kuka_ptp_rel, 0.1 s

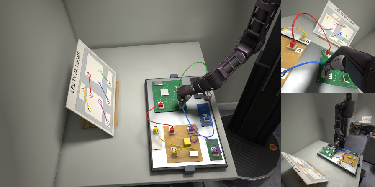R joints -8 0 14 96 145 61 -109, 373 -334 104, 16 -6 -98, 30 -95 11, 0, tips 12 35 106, 14 46 106, 6 38 53, -8 36 47, -18 35 43. Torso joints 925. Base. Camera 1019 -71 1040, -50 -38 -78, -55 83 -6

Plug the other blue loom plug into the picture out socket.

PTP_REL {A1 -0.50, A2 0.52, A3 -0.88, A4 0.27, A5 -0.10, A6 0.00, A7 2.35}
GRIP(0.5)
